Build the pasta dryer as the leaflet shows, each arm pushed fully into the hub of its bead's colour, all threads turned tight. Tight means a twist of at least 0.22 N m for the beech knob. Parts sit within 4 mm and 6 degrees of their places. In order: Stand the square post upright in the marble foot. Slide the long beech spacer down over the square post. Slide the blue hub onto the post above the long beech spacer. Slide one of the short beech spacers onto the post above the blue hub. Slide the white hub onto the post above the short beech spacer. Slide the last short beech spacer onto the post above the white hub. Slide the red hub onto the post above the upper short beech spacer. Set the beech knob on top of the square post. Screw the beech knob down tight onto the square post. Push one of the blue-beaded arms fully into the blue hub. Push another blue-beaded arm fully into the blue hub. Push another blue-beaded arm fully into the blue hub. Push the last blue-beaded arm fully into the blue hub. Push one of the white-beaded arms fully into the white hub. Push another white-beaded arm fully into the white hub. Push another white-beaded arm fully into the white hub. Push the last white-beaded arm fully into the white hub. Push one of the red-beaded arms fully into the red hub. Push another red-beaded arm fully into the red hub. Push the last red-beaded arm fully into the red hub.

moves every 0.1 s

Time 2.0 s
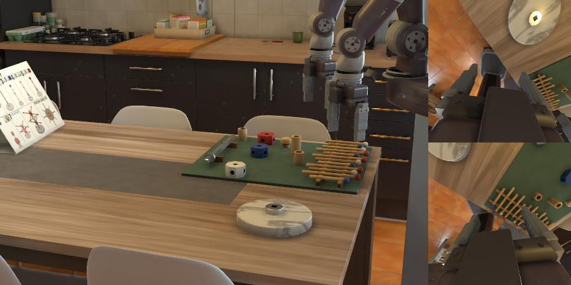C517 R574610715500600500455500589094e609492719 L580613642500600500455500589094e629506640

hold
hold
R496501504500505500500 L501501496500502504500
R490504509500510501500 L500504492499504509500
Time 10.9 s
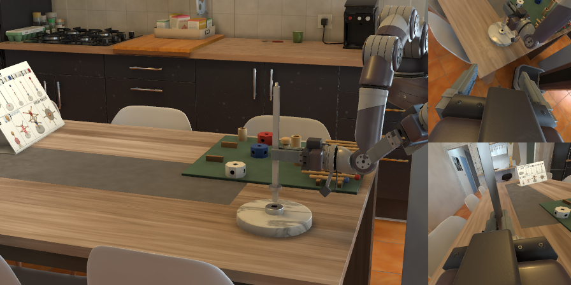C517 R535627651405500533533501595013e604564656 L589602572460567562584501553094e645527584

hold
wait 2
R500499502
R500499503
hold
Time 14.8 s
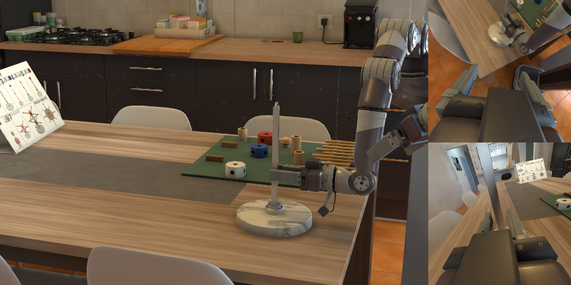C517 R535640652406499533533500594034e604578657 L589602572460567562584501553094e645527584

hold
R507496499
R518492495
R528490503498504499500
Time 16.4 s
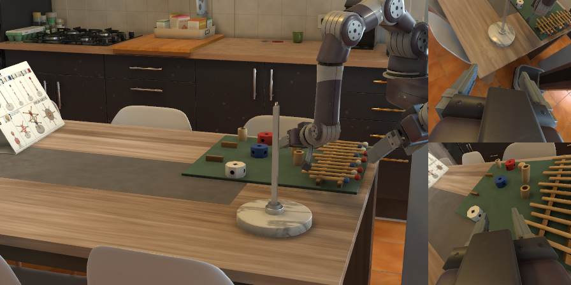C517 R556644727474545585596515522052e583551681 L589602572460567562584501553094e645527584

R508504566488524495500
R510504566488524496500
R511504565488523496500
R511503563488522496500
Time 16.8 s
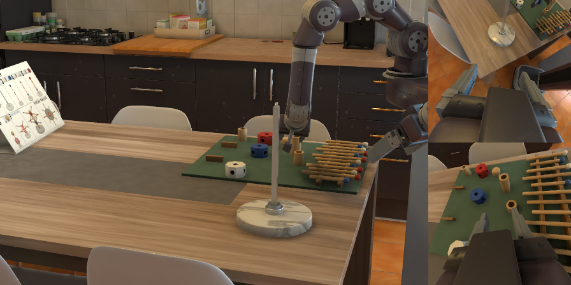C517 R560646754506560579599509486052e572544707 L589602572460567562584501553094e645527584

R511502562488522497500
R512501558489520498500
R511501550490516499500
R509500539492513500500
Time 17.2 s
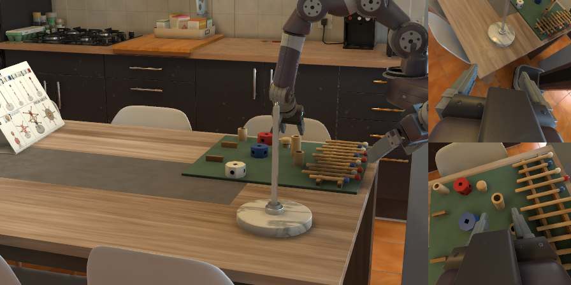C517 R565647777527572564591502459052e571540732 L589602572460567562584501553094e645527584

R507499528495509500500
R504499517497505500500
hold
R501499502500501500500
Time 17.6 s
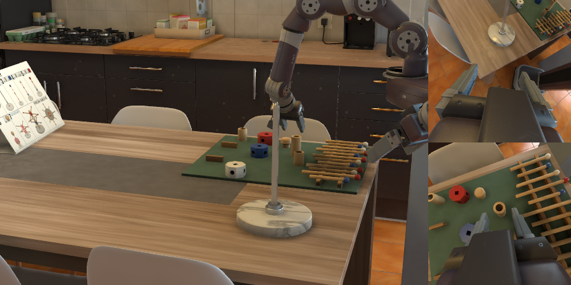C517 R566647783531574559588500453052e572539741 L589602572460567562584501554094e645527583

hold
hold
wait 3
R501500499
hold
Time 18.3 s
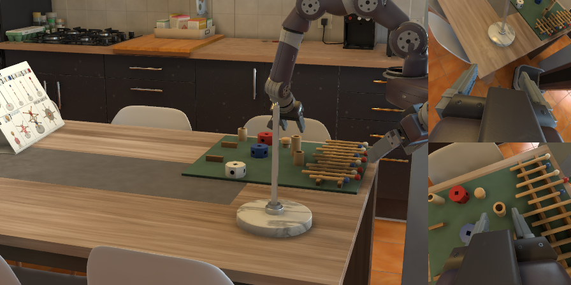C517 R566647782532574559588500453052e572540741 L589602572460567562584501553094e645527584

hold
R501499500
hold
R502500501
R503507504
R505515508
R505520511
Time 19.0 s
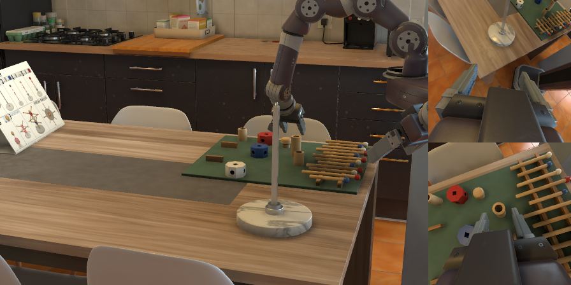C517 R567650784532574559588500453052e571543742 L589602572460567562584501554094e645527584

R506521512
R506520511
R505517509
R505514507
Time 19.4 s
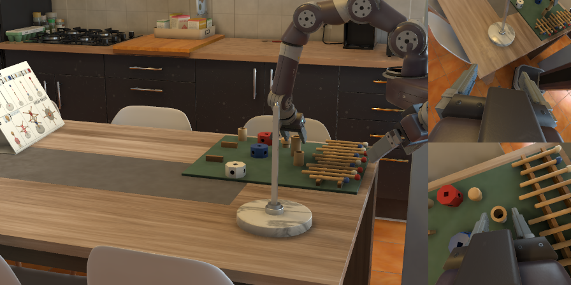C517 R569659789532574559588500453052e571551747 L589602572460567562584501554094e645527584

R504511506500499501460
R503506504500499501460
R502501501500500500460
R501499500500500500490
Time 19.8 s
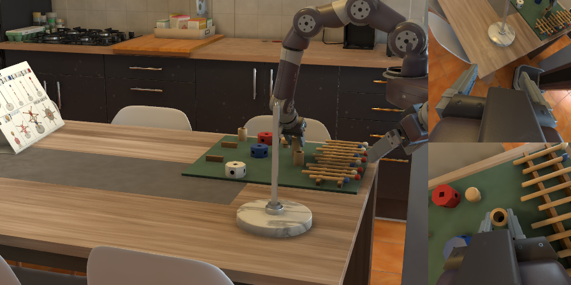C517 R570662790531574560588500453033e571553748 L589602572460567562584501554094e645527584

R501497500500500500490
R500486500500500500490
R499473496500498500500
R494464483500492499500
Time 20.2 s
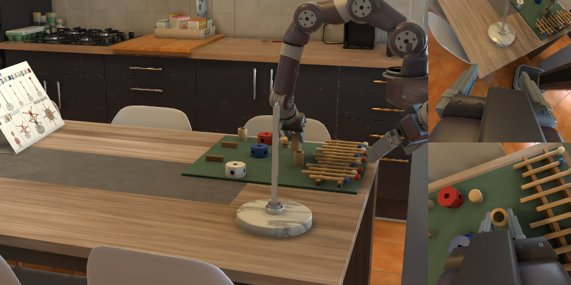C517 R569657790530574560589501455033e572548747 L588602572460567562584501553094e645527584

R489460468499486498500
R484460456499481497500
R482464450499479497500
R482466448499477497500
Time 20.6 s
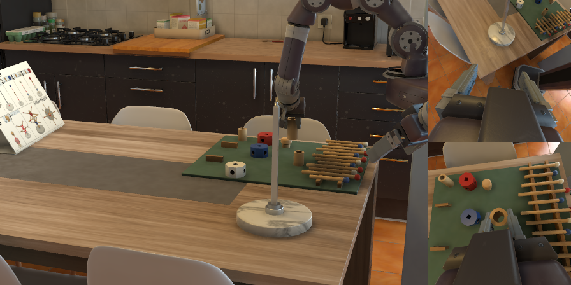C517 R563641773516574565598497479033e574532732 L589602572460567562584501554094e645527584

R482466448499476497500
R483466448499476498500
R484466447499476499500
R484466446499476499500
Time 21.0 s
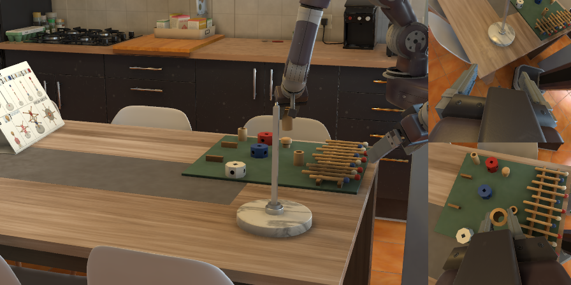C517 R555626751494574567599495514033e582518715 L589602572460567562584501553094e645527584

R484466445499476499500
R485466446499476499500
R486466445498475499500
R486466445498475499500
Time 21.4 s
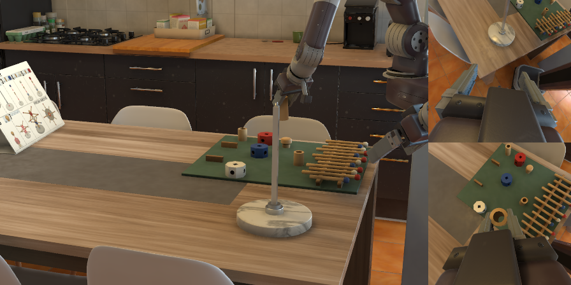C517 R548612727472575560588494548033e594507704 L589602572460567562584501553094e645527584

R487465444499475500500
R488466443499475500500
R489466442499474500500
R489466442499474501500
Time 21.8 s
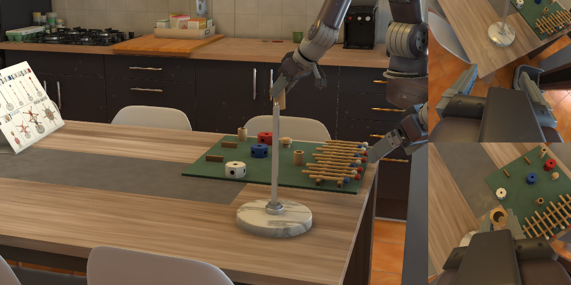C517 R542598703453576545564495576033e605498700 L589602572460567562584501553094e645527584

R490466441498474501500
R491468441498475501500
R492469440498475502500
R493470439498474502500
